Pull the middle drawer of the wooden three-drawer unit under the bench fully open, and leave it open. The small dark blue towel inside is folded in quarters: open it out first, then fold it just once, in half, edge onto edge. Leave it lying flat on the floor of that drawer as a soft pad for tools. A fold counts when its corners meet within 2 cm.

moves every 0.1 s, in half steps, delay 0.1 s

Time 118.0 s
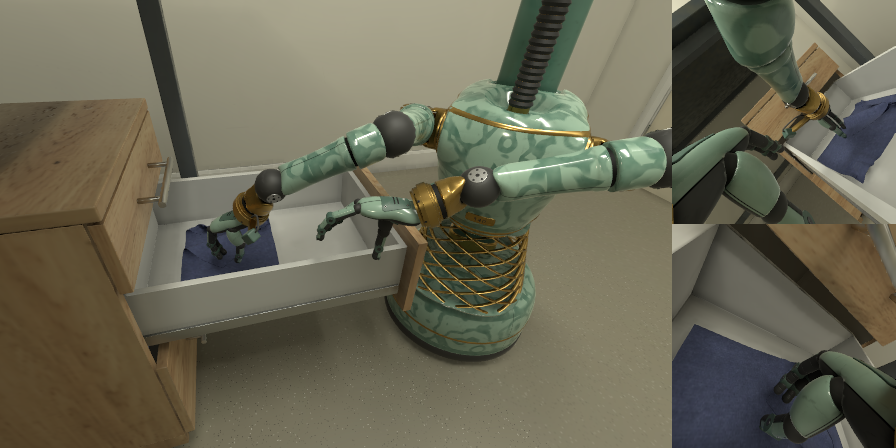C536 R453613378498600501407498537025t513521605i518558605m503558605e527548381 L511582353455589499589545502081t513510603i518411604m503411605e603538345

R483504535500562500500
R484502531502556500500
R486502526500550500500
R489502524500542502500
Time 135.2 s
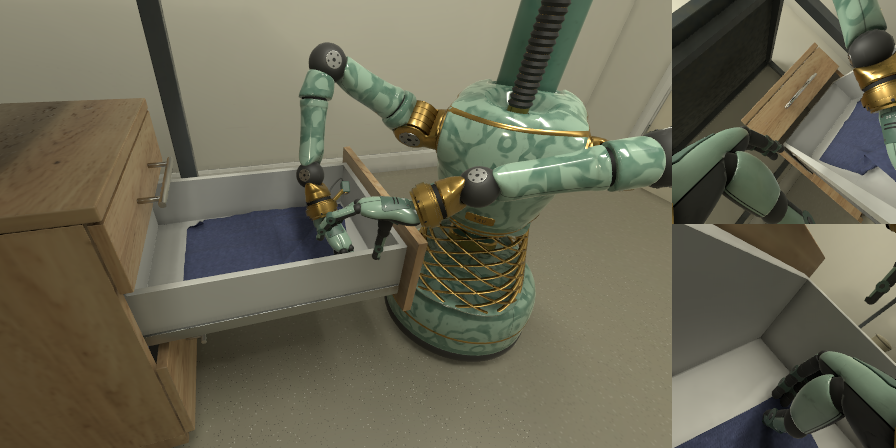C536 R511622382511599501546496411014t514526605i518552606m504553605e500532426 L511582353455589499589545502081t513510603i518411604m503411605e603538345

R542500498502478486500t499500500
R542502498502478486500
R538502499502480488500
R530502500501484490500
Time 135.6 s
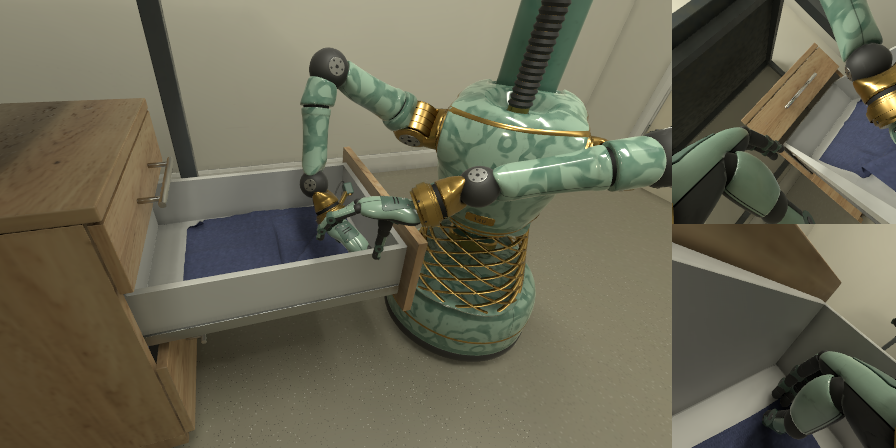C536 R521622381521598506560492420015t513526605i518552606m504553605e500533420 L511582353455589499589545502081t513510603i518411604m503411605e603538345

R518502499499490494500
R508502501
hold
R500502500
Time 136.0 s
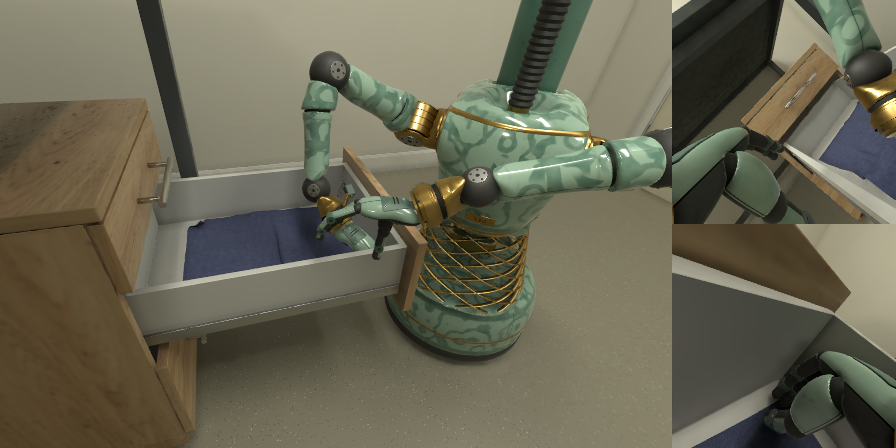C536 R524622381525597508565490424014t513526605i518552606m504553605e501534417 L511582353455589499589545502081t513510603i518411604m503411605e603538345

hold
R496488503t500493500i500506500m500506500
R486470504500502500500t500492499
R463462511501514504500t500495500
R434466519499530508500
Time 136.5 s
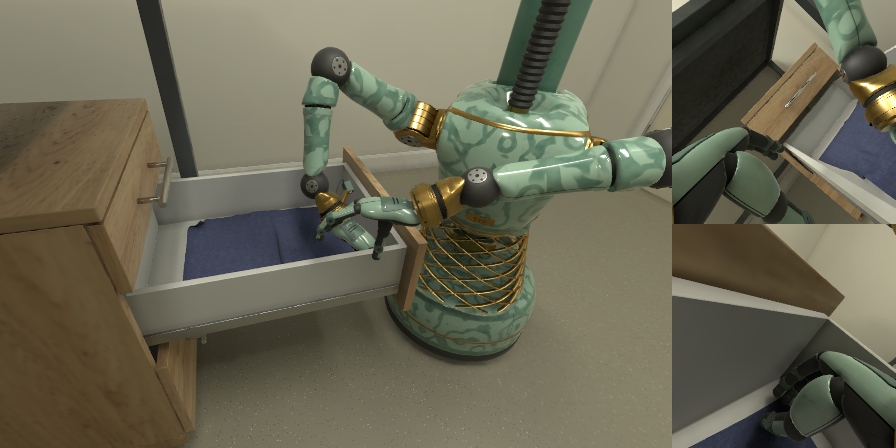C536 R523619381525597508564489424023t513521605i518556606m504557605e502532418 L511582353455589499589545502081t513510603i518411604m503411605e603538345

R417470526497540510500
R409474529498546512500e509480547
R411480529498550512500e510484541
R417486528500556512500
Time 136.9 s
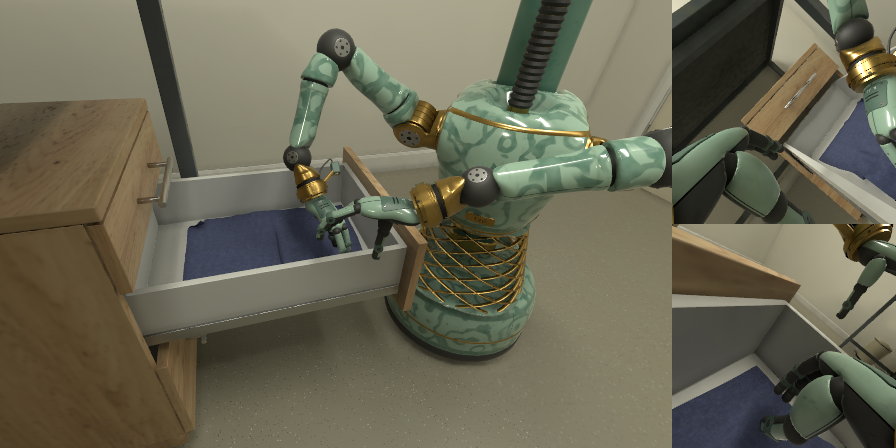C536 R505612386519598500541492409027t513520605i518558606m504559605e504526429 L511582353455589499589545502081t513510603i518411604m503411605e603538345

R423492527501562510500e506492531
R429496526501564508500e508490515
R431498524501564510500e508492503
R431498524503564510500e508492497
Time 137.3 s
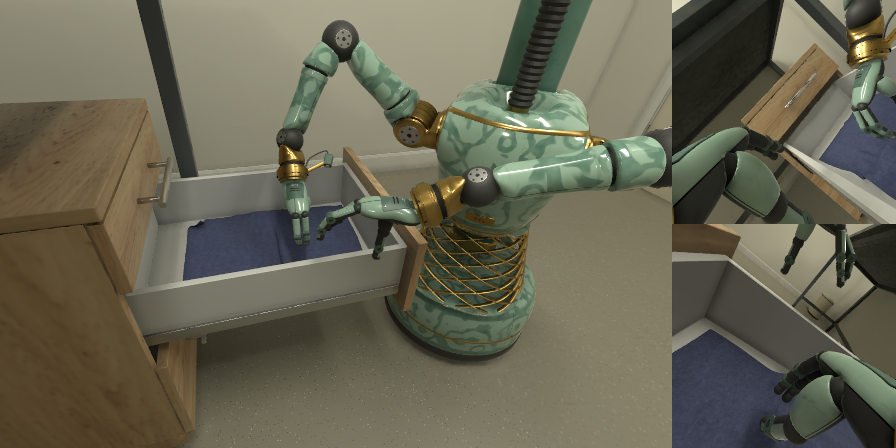C536 R488610392511599493497493400027t513520605i518558606m504559605e506524436 L511582353455589499589545502081t513510603i518411604m503411605e603538345

R431498526501564510500e505494491
R431498526501566510500e501496480
R431498526503566508500e502496457
R431498526503564508500e504502429
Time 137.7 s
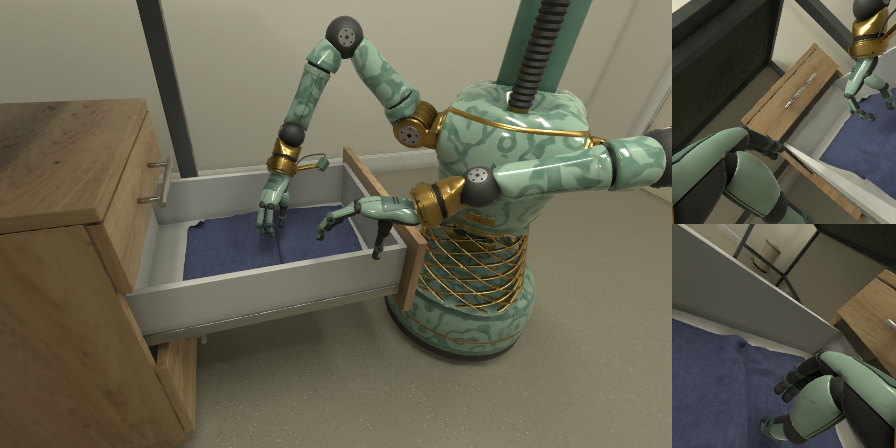C536 R472609397501600491451492413027t513520605i518558606m504559605e507522434 L511582353455589499589545502081t513510603i518411604m503411605e603538345

R431500524501564510500e503510419
R430502522503564510500
R430504522505566509500
R432506522505566507500
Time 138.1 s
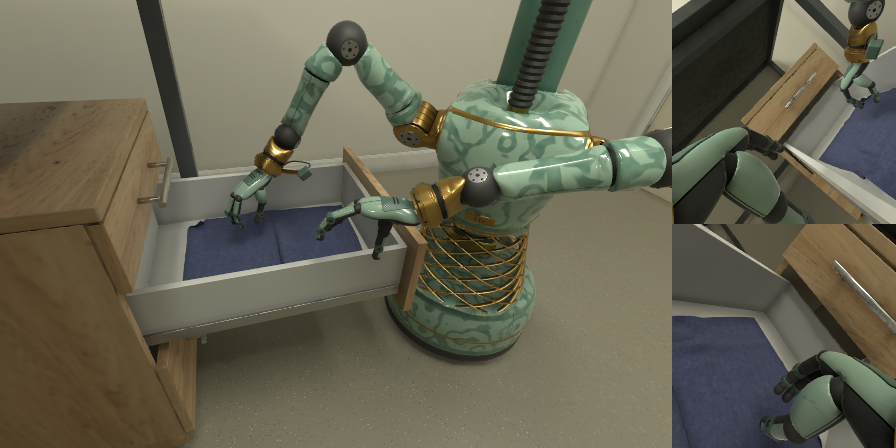C536 R456609403491599494416490446027t513520605i518558606m504559605e508523420 L511582353455589499589545502081t513510603i518411604m503411605e603538345

R436508519505562507500
R438508517503560508500e498556432
R444508516503556506500e494558446
R452506515503548506500
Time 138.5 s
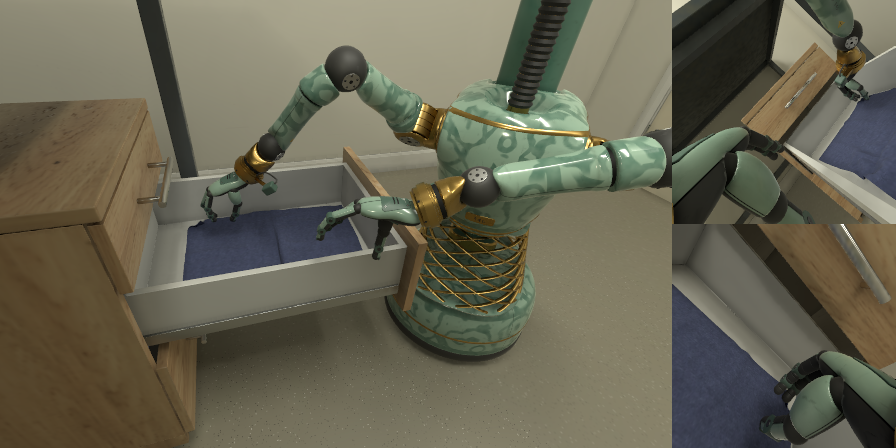C536 R441611407486599503401487490027t513520605i518558606m504559605e508532405 L511582353455589499589545502081t513510603i518411604m503411605e603538345

R459504512503540506500
R465504509503534504500
R477502507503522504500
R493500505502510502500
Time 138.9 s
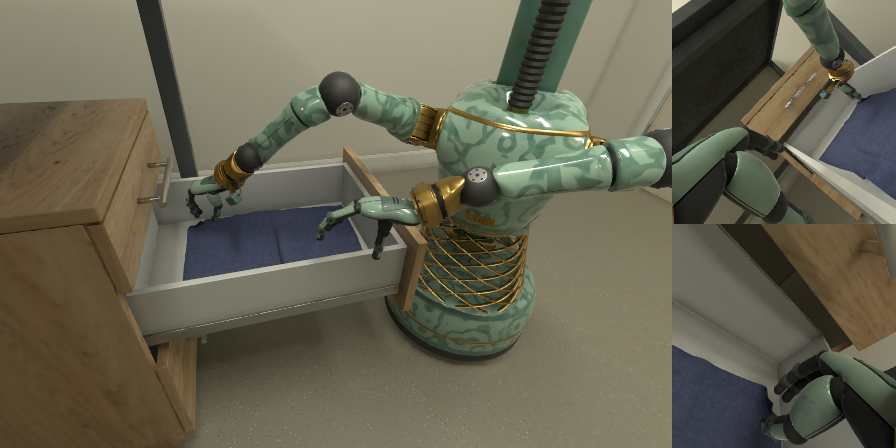C536 R431612410485598510404484522027t513520605i518558606m504559605e505540402 L511582353455589499589545502081t513510603i518411604m503411605e603538345

hold
R502500500
hold
hold
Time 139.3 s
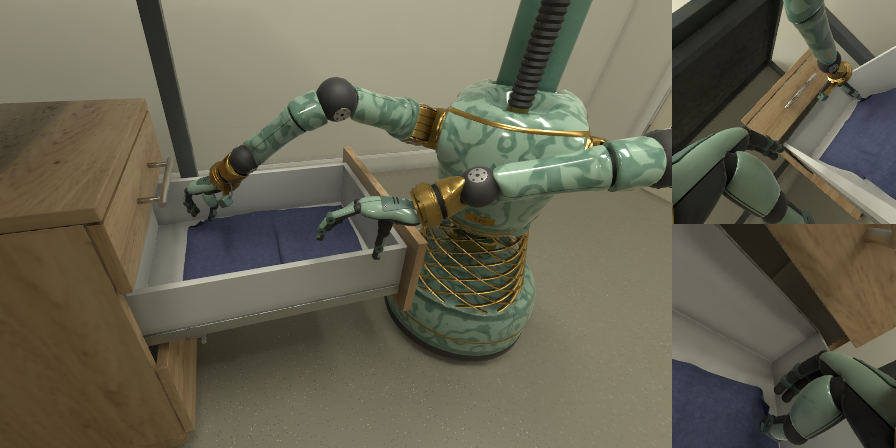C536 R430612411485598511405483526027t513520605i518558606m504559605e504542402 L511582353455589499589545502081t513510603i518411604m503411605e603538345

R491504509504508499500t500495500i500505500m500505500e484514514
R482510517510514499500e473526524
R482518519510514499500e477534520
R488522514506512499500e480536515
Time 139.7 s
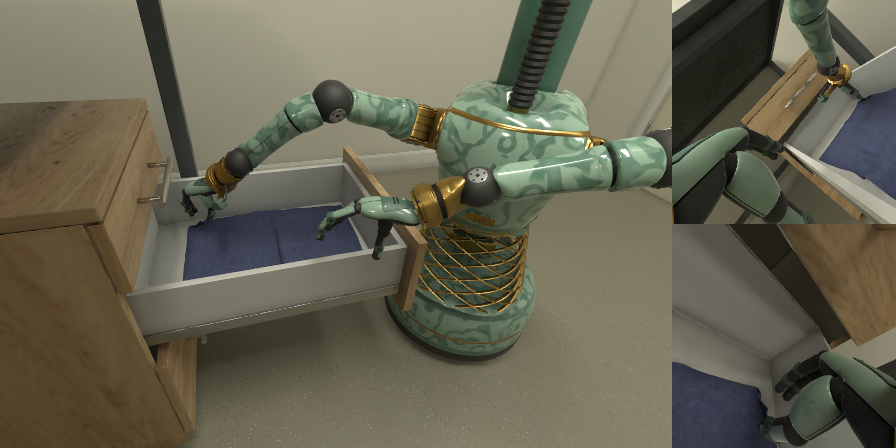C536 R428614413487598516406483530033t513517605i518562606m504562605e502544405 L511582353455589499589545502081t513510603i518411604m503411605e603538345

R495524509
R499524504
R500520502
R502514500
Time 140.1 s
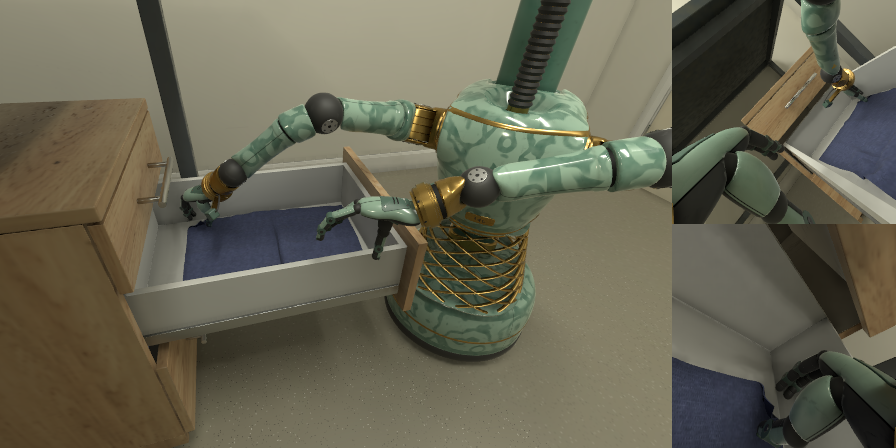C536 R426619415489597519408482535036t513515605i518563606m504564605e499550407 L511582353455589499589545502081t513510603i518411604m503411605e603538344

R502508500
hold
hold
Rt501506500i500495500m500495500
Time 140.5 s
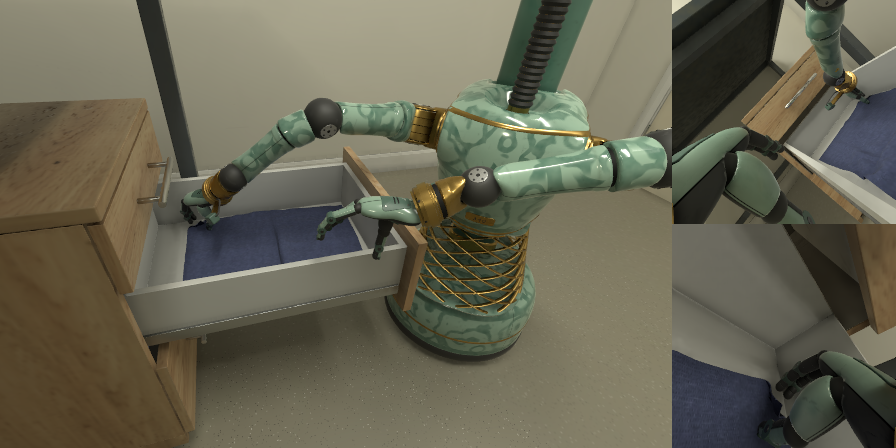C536 R425621415488598519408482535036t512515605i518563606m504564605e498552407 L511582353455589499589545502081t513510603i518411604m503411605e603538344

Ri500494500
Rt501506500i500494500m500494500
Rt501505500i500494500m500494500
Rt500505500i500494500m500494500
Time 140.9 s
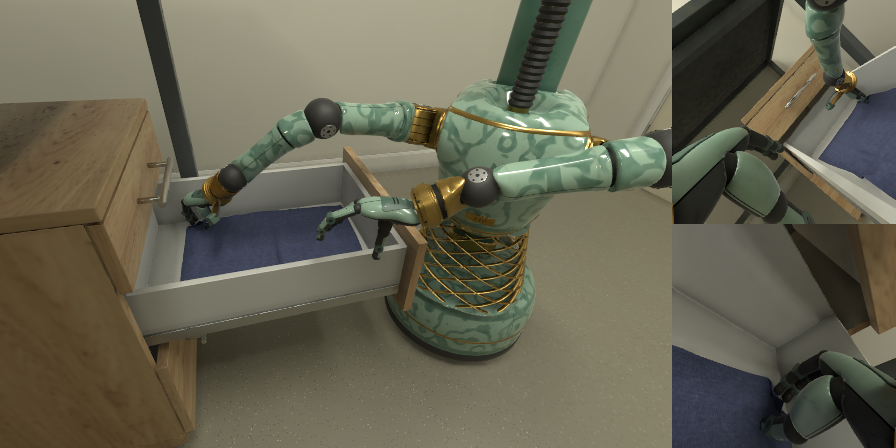C536 R425621415488598519408482535025t512520605i518557606m504558606e498552407 L511582353455589499589545502081t513510603i518411604m503411605e603538345

Rt500505500i500494500m500494500
Rt500505500i500494500m500494500
Rt500505500i500493500m500494500
Rt500505500i500493500m500494500
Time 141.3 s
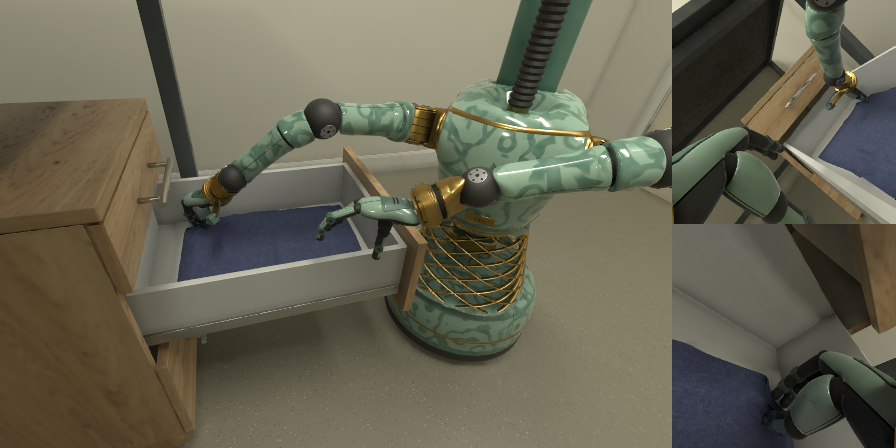C536 R425621415488598519408482535012t512526605i518550606m504551606e498552407 L511582353455589499589545502081t513510603i518411604m503411605e603538345

Rt500506500i500493500m500494500
Rt500506500i500493499m500494500
Rt500506500i500493498m500494500
Rt500506499m500494499
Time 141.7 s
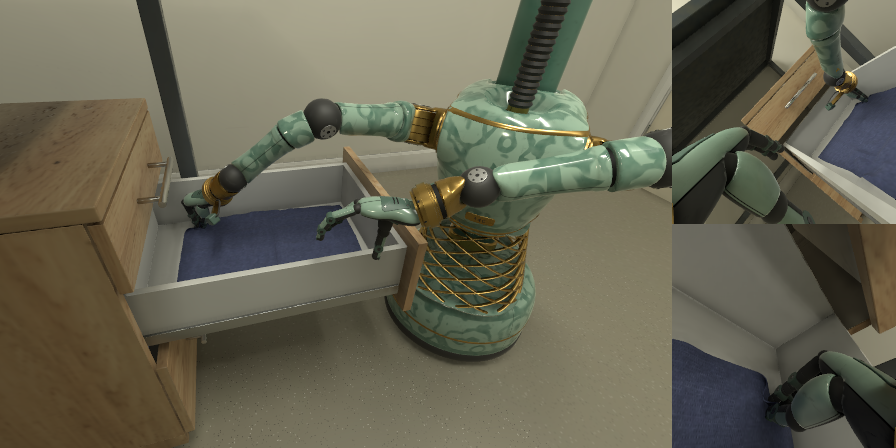C536 R425621415488598519408482535000t512531605i518543606m504544606e498552406 L511582353455589499589545502081t513510603i518411604m503411605e603538344

Rt500508499
Rt500507498m500497498
Rt501512496i499493497m500495497
Rt501516494i498490496m501493497
Rt501517494i498489496m501493497
hold
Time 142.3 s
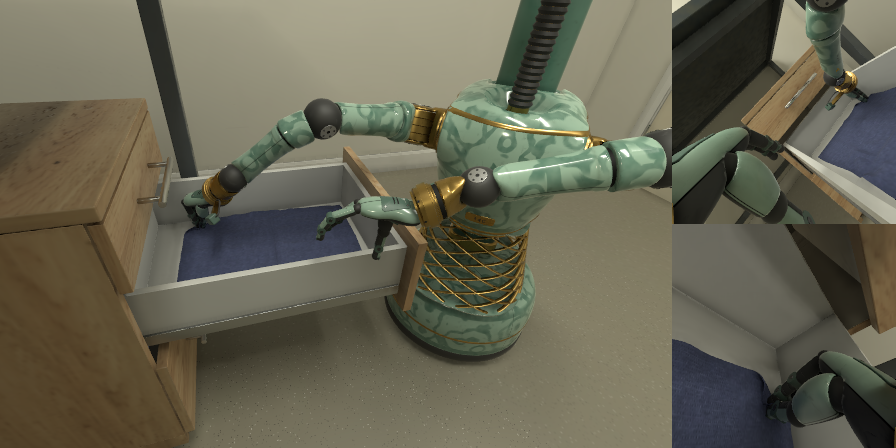C536 R425621415488598519408482535000t513533605i518542605m503540606e498552406 L511582353455589499589545502081t513510603i518411604m503411605e603538344

hold
hold
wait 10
R498494500
R492490501
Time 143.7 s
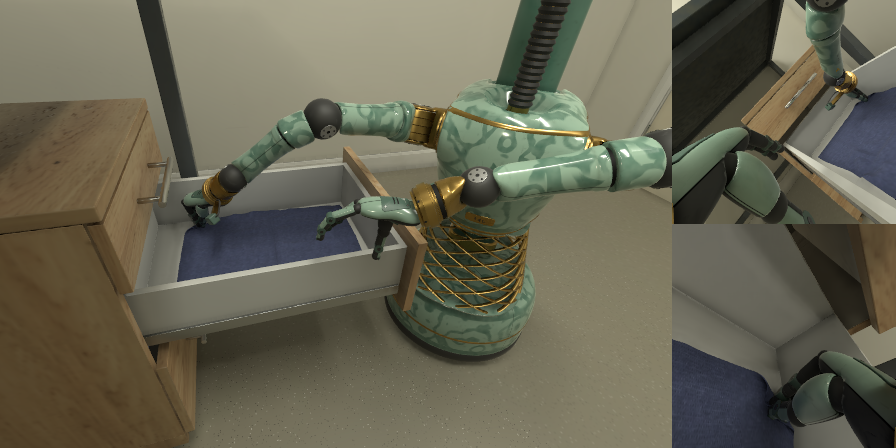C536 R425621415488598519408482535000t511534605i515542605m503539606e498552406 L511582353455589499589545502081t513510603i518411604m503411605e603538344

R488486504
R488484502
R490484501
R492488501
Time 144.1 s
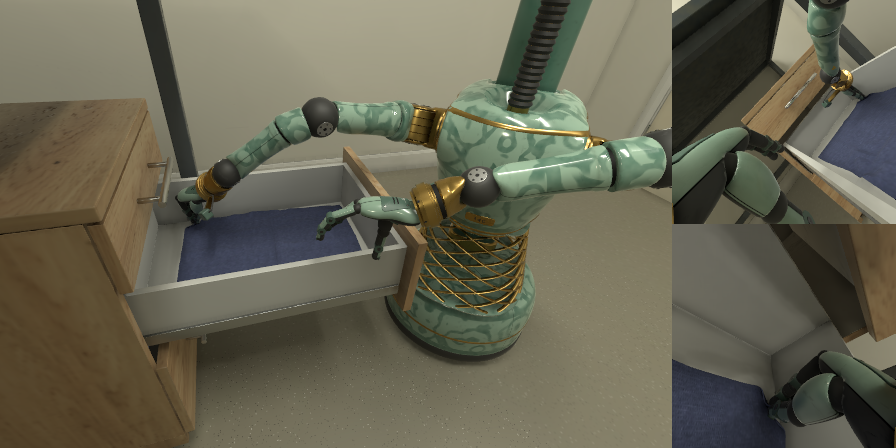C536 R422619415488598519408482535000t511534605i515542605m503539606e497552409 L511582353455589499589545502081t513510603i518411604m503411605e603538344

R496492503
hold
hold
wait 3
R506498499
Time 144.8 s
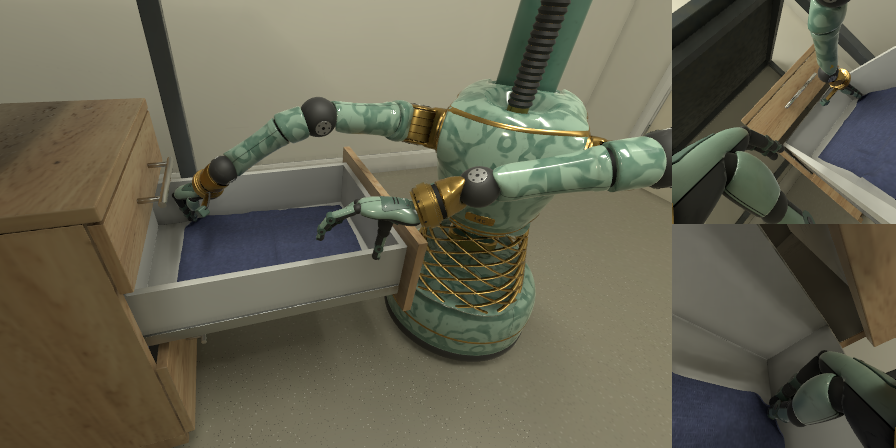C536 R421617415488598519408482535000t511534605i515542605m503539606e496552411 L511582353455589499589545502081t513510603i518411604m503411605e603538344

hold
hold
hold
R513490494496492503500
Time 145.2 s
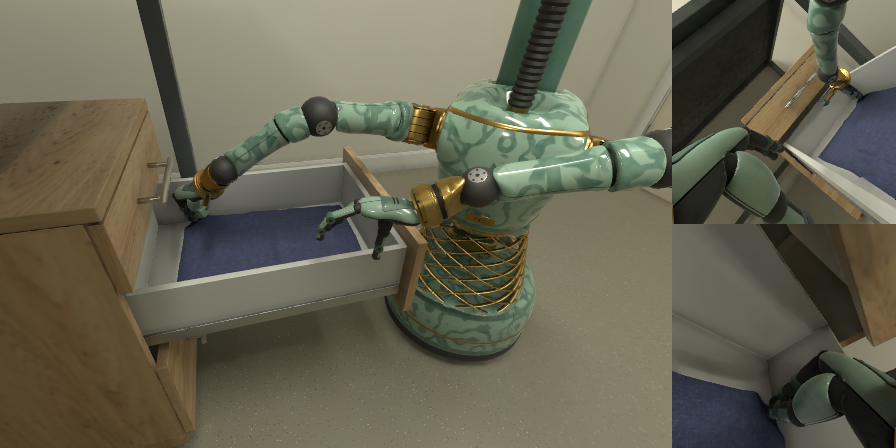C536 R421617415488598519408482535000t511534605i515542605m503539606e496552410 L511582353455589499589545502081t513510603i518411604m503411605e603538344

R526478484493482505500
R535470479489476508500
R541466476487472508500
R545464473485470508500
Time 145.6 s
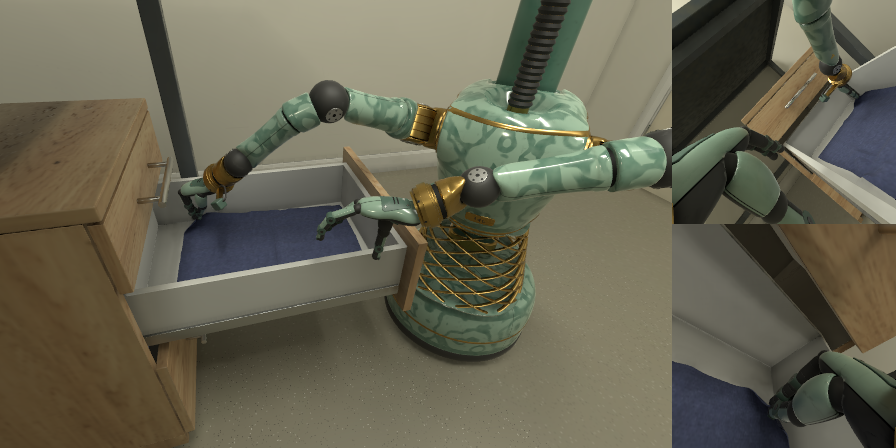C536 R427612411482598510405480522000t511534605i515542605m503539606e501544406 L511582353455589499589545502081t513510603i518411604m503411605e603538344

R545464473485470508500e546484453
R545466473485468508500e539488464
R545468473485468508500e531488475
R549472475490468501500
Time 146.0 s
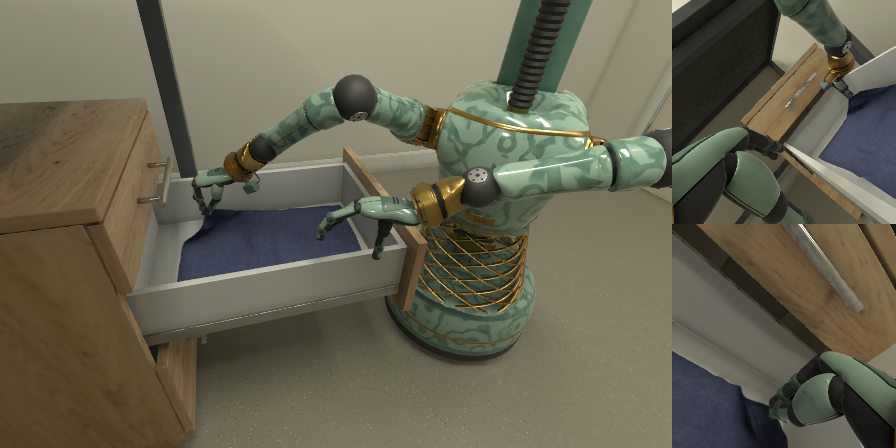C536 R436604404475597494403475501000t511534605i515542605m503539606e512539395 L511582353455589499589545502081t513510603i518411604m503411605e603538345

R553476476495468493500
R555480476496466488500
R557484478498466486500
R560486479500466484500
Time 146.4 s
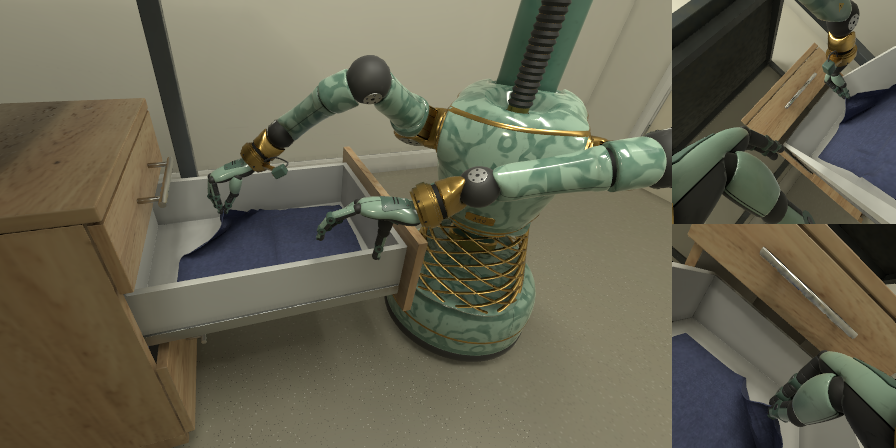C536 R448599398482597484405479478000t511534605i515542605m503539606e517531395 L511582353455589499589545502081t513510603i518411604m503411605e603538344

R562486479502466484500
R561486477500466484500
R559486477500466484500
R558488482500466484500
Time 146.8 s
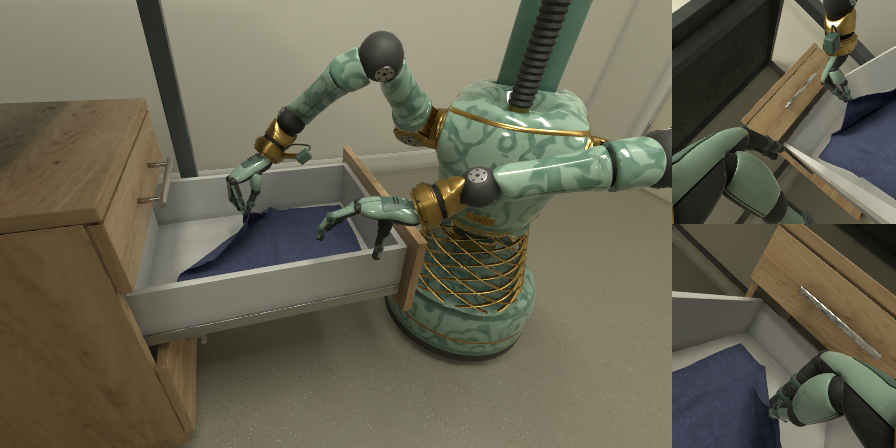C536 R462596393498598482411489455000t511535605i515542605m504538605e521523399 L511582353455589499589545502081t513510603i518411604m503411605e603538344

R559490488502466484500
R556496498504468485500
R552502509508468487500
R549510521512468486500
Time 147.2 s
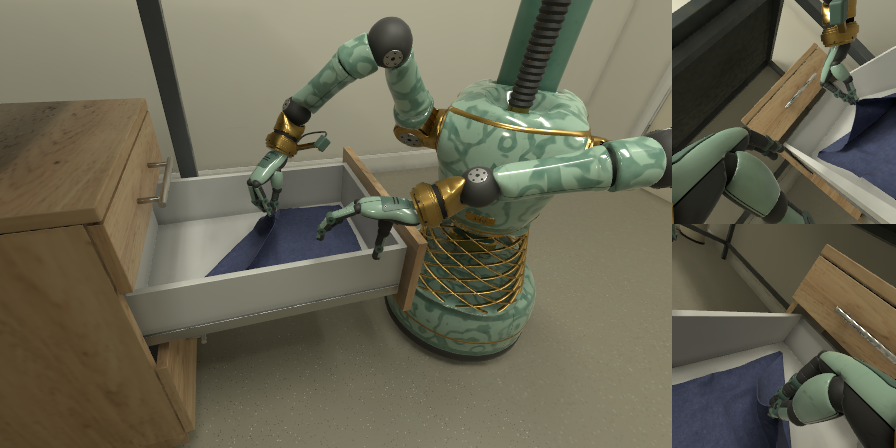C536 R474595392513598486425500434000t512535605i515542605m504537605e524519403 L511582353455589499589545502081t513510603i518411604m503411605e603538345

R549516529514470486500
R547520534516470486500
R546520536516470488500
R546520538514470488500e491510495
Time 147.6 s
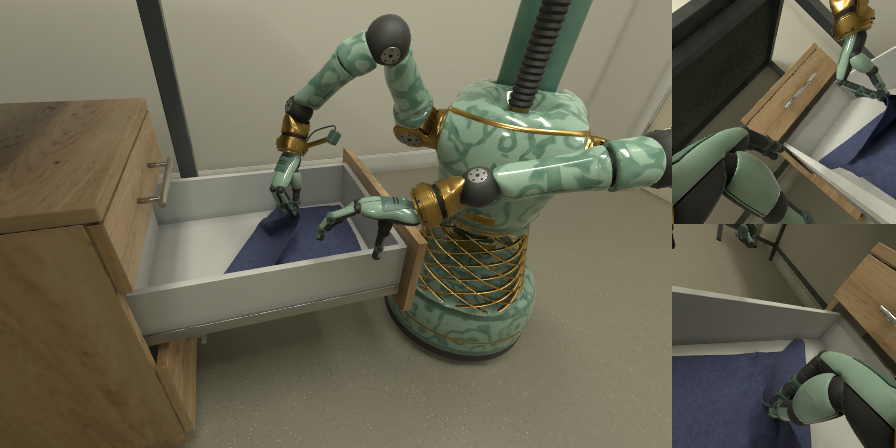C536 R485599399525597501443515419000t511535605i515542605m504537605e524518404 L511582353455589499589545502081t513510603i518411604m503411605e603538345

R546522542516470488500e489512493
R543524548517470490500e485512496
R540526555517470492500
R540530565519470493500
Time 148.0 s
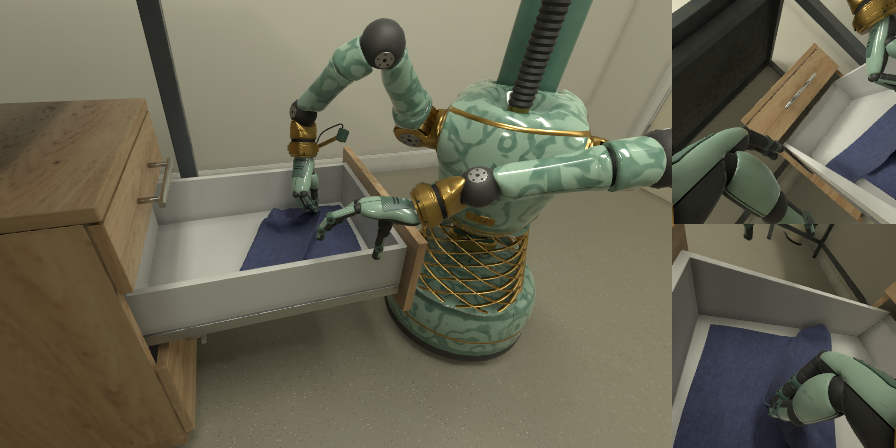C536 R495604410530593519465529411000t512535605i515542605m504537605e522520404 L511582353455589499589545502081t513510603i518411604m503411605e603538345

R536534572519470493500
R533534572520472495500e472520504
R530532566518474497500e474520502
R522530557514478498500e473518508
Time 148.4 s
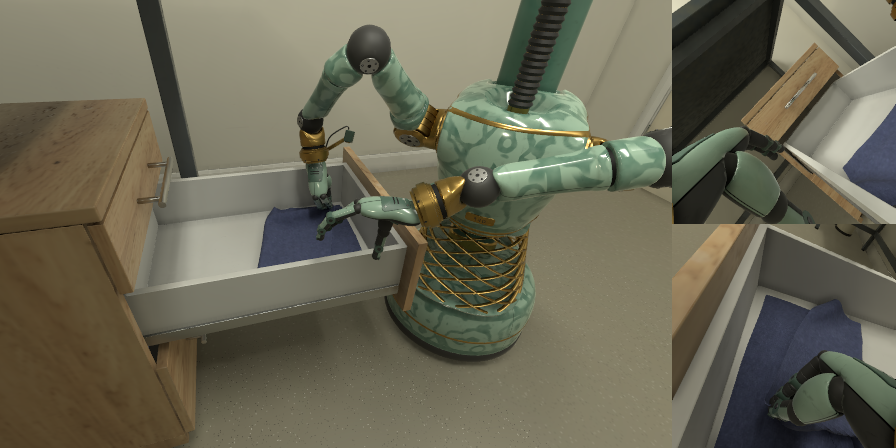C536 R502610424528589536484542410000t512535605i515542605m504537605e517522406 L511582353455589499589545502081t513510603i518411604m503411605e603538345

R517528550510484501500e472516514
R514524538508488501500
R508520527506490501500
R504510516
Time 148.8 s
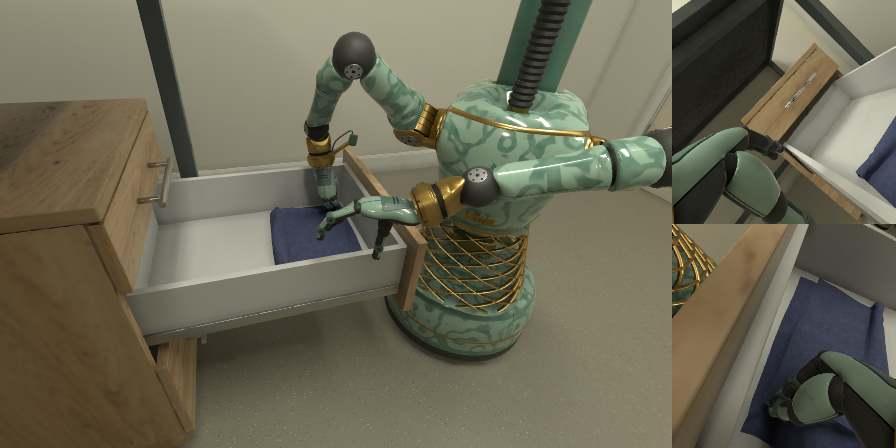C536 R506617436523585548497549413000t512536605i515542605m504537604e511525409 L511582353455589499589545502081t513510603i518411604m503411605e603538345

hold
hold
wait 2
R500500500
R498502500
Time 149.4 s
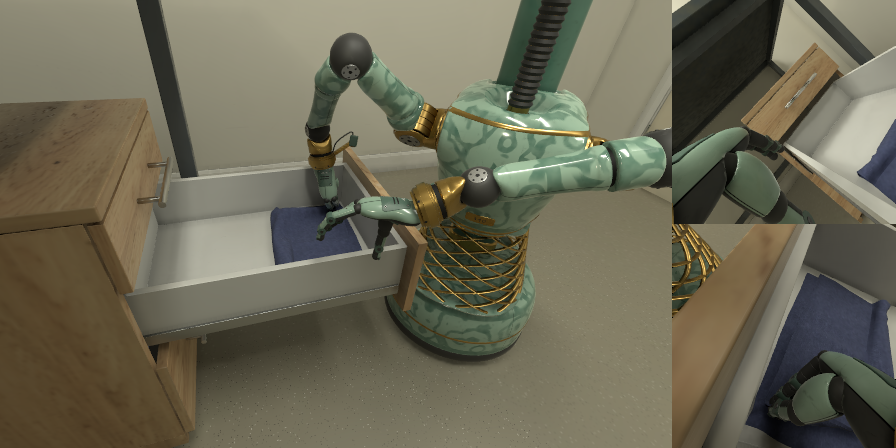C536 R506618437522585549498550413000t512536605i515542605m504537604e510526410 L511582353455589499589545502081t513510603i518411604m503411605e603538345

hold
hold
hold
hold
R503500508503496504500
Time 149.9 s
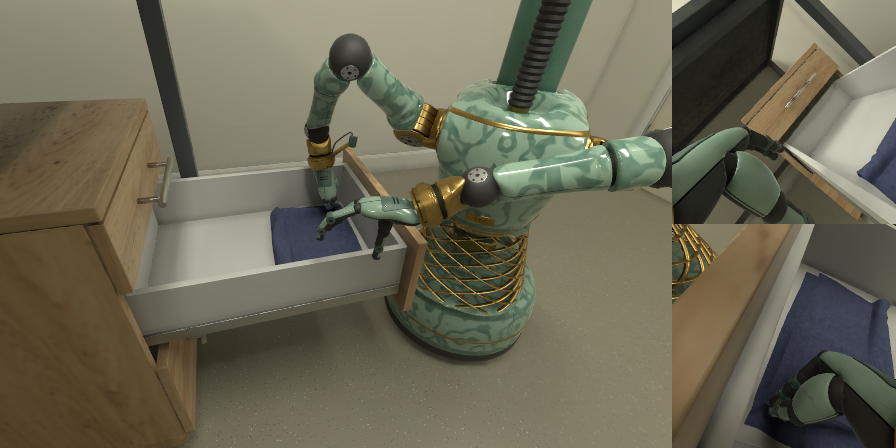C536 R506618437522585549498550413000t512536605i515542605m504537604e510526410 L511582353455589499589545502081t513510603i518411604m503411605e603538345

R506500513505494503500
R508500515505496503500
R508500515507496503500
R510502513507496503500
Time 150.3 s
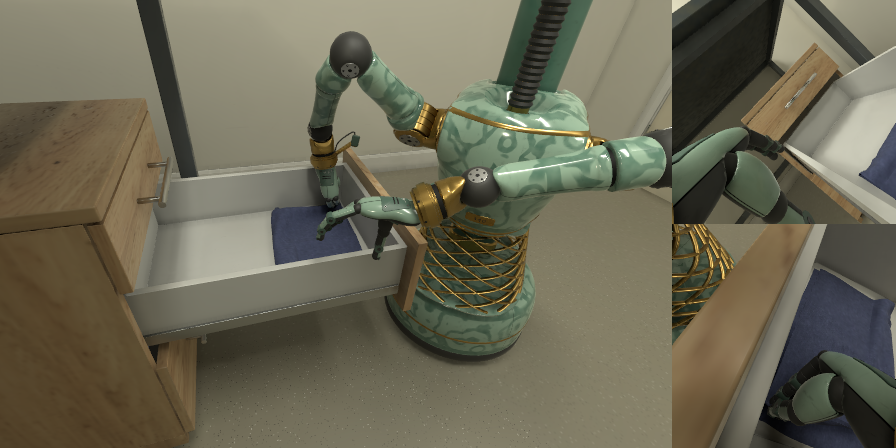C536 R507618440518584552500553415000t512536605i515542605m504537604e510525411 L511582353455589499589545502081t513510603i518411604m503411605e603538345

R512504510506496501500
hold
R502500502502498500500
R502500502
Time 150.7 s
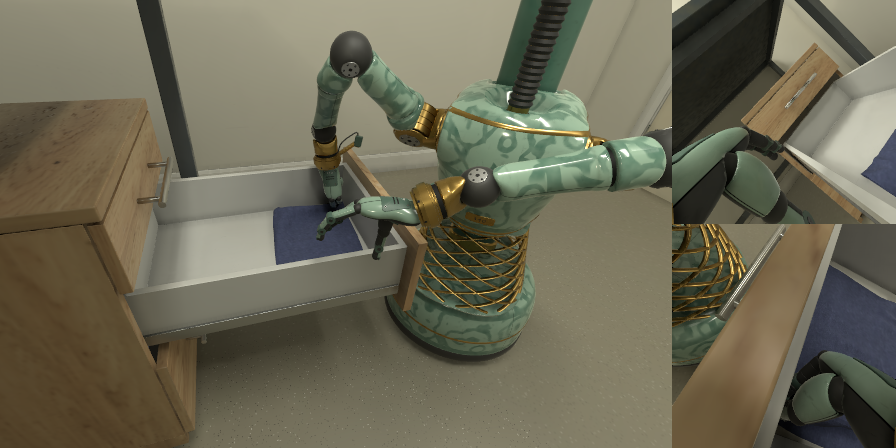C536 R508619442516582555502556417000t512536605i515542605m504537604e510525411 L511582353455589499589545502081t513510603i518411604m503411605e603538345

hold
hold
R500504500500502500500t502513495m500498499
R500508500t502508497i502493498m500502500
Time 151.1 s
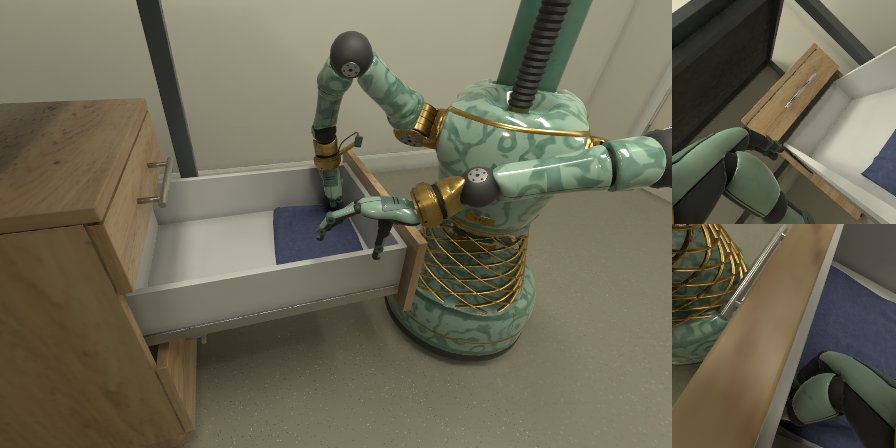C536 R508619442516582556502556417000t512536605i515542605m504537604e510525411 L511582353455589499589545502081t513510603i518411604m503411605e603538345

R500508502t501497499i502502500m500510501
R500504502t501490500i502513501m499515501
R498502502t500489500i501512500m500513501
Rt500490500i500510498m500511500
